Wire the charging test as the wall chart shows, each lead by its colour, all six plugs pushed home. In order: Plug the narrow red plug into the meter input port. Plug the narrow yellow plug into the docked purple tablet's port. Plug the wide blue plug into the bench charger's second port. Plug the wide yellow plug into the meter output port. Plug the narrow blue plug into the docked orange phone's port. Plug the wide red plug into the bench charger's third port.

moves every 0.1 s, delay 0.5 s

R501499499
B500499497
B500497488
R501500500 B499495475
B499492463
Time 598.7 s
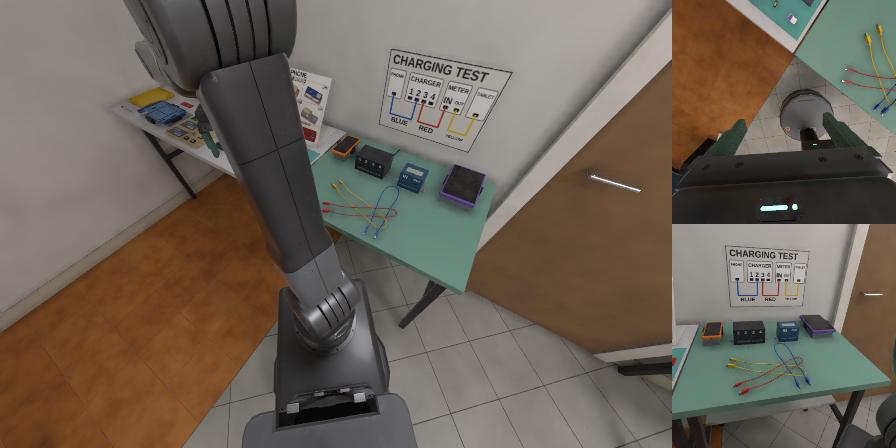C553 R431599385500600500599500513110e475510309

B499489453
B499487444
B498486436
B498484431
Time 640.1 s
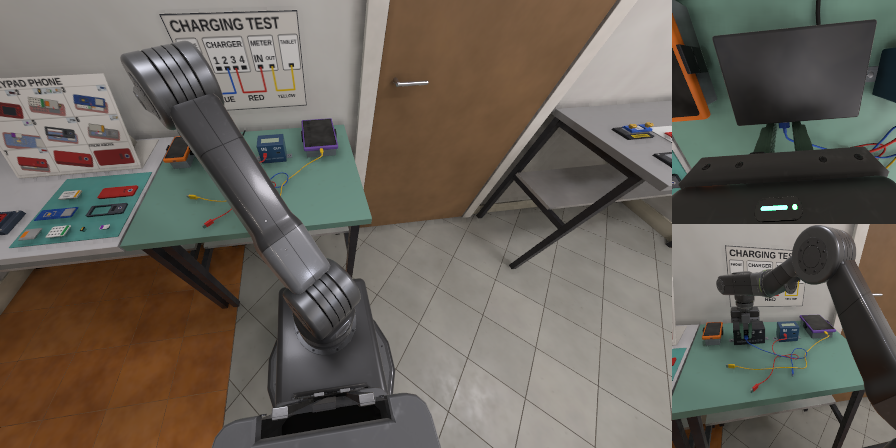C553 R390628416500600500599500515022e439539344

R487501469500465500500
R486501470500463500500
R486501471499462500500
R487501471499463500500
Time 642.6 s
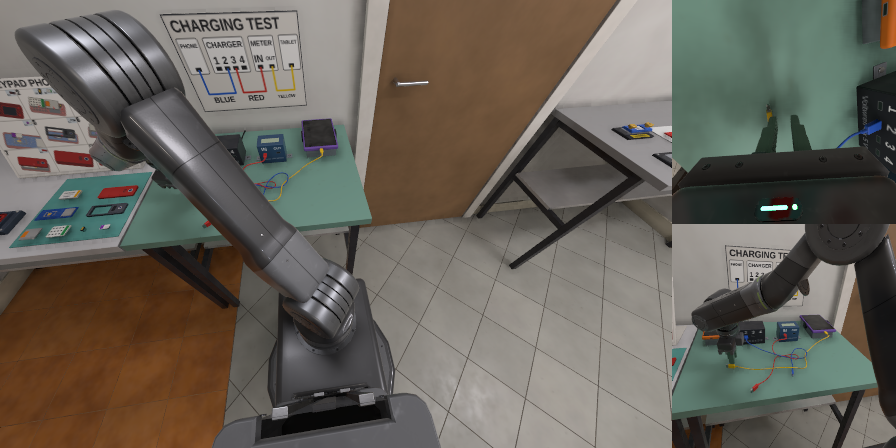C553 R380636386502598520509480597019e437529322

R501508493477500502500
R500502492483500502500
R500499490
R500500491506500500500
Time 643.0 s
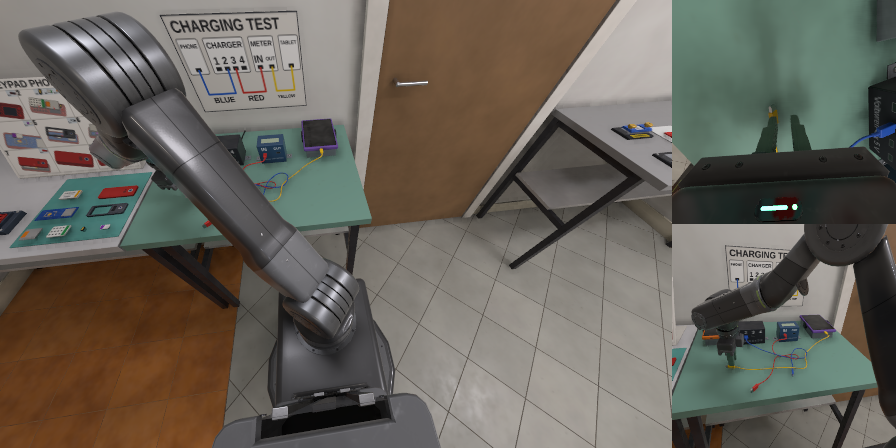C553 R380637383501600506510494599019e436530326

R500501495516500499496
R501500498512500499500
hold
R501500501501500500500
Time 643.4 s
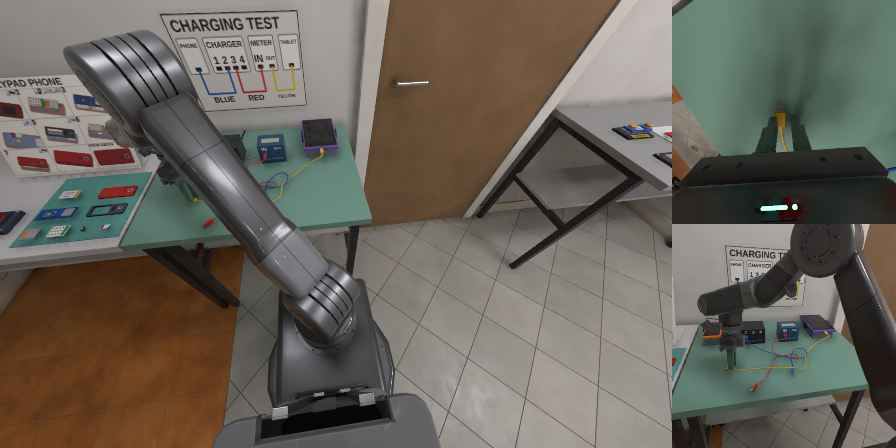C553 R380640379498597478510522597019e434535332

hold
R501502499503500500500
R501504499505500499500
R501504499505500499500
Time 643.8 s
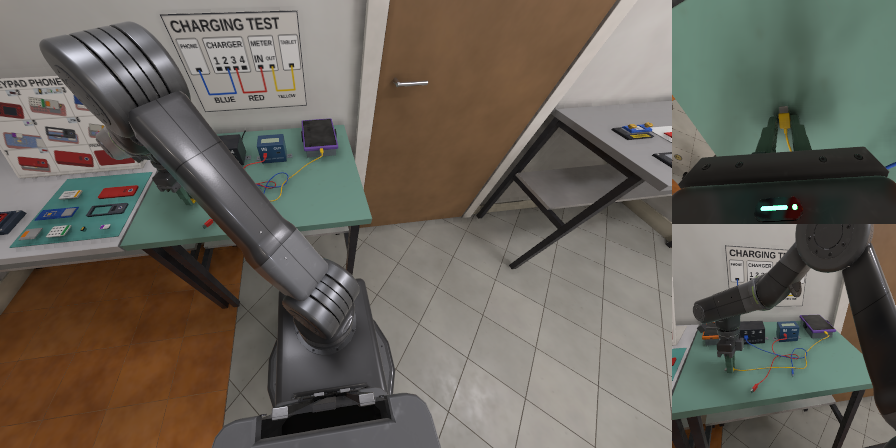C553 R380640378499600492510508599016e435531327

R501505499503500500492
R501502499501500500484
R501500500
hold
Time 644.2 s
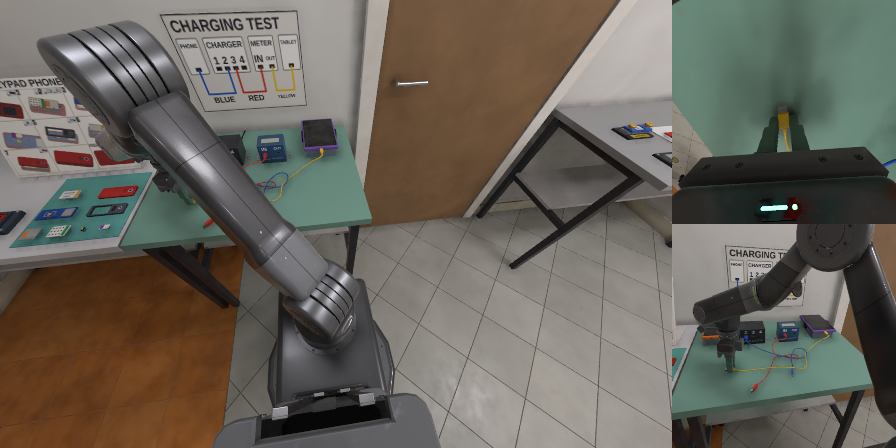C553 R379641378499600496510504599016e435531326

hold
hold
R501500499
hold
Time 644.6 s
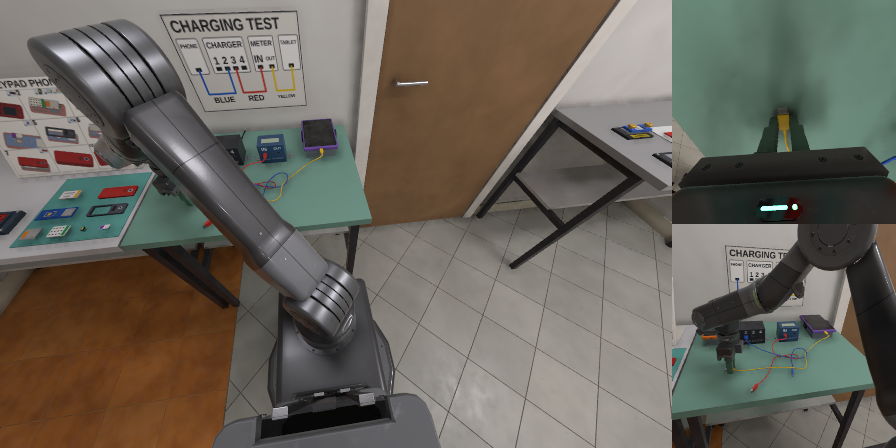C553 R379641378500600500510500599016e435531325

hold
R501496499
R502491500
R505483502500504500500
R511478504500508500500
R521475508500514500500
R530475511500519500500
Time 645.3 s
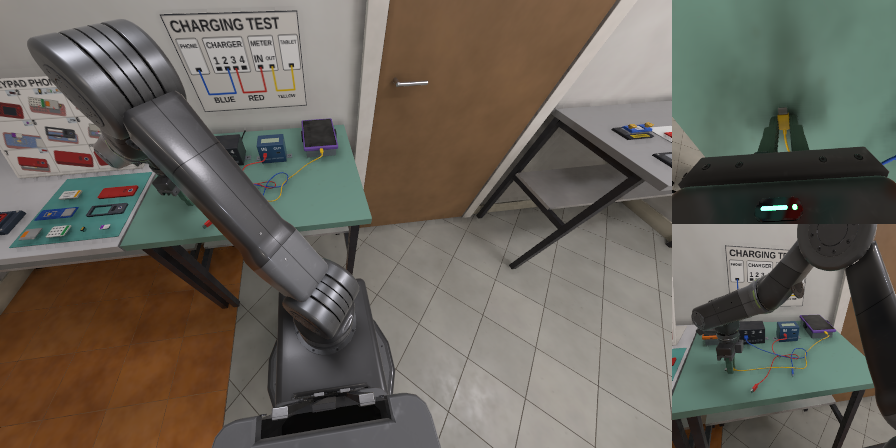C553 R380641378500600500510500599015e435530325

R540480512500524500500
R548486512500527499500
R553492511500528499500
R556496509500528500500
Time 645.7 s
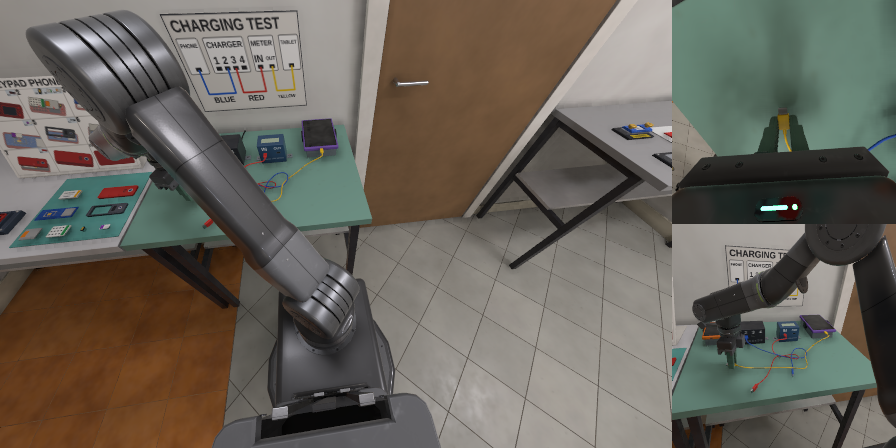C553 R383634379500600500519500598015e441527324

R558497507500528500500
R559497507500528499500
R558497508501528499500
R557498509501528499500
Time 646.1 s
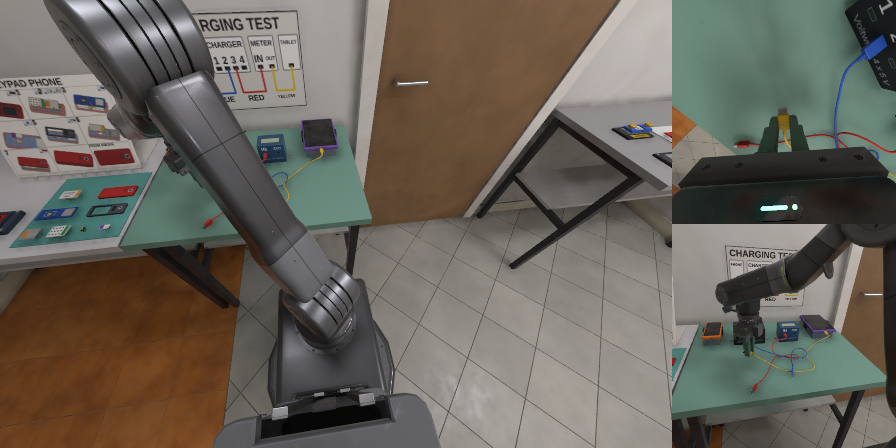C553 R401626385500600499554500584015e453520323

R551499513500525499500
R542500519500521499500
R526502529500515499500
R512505538500509500500
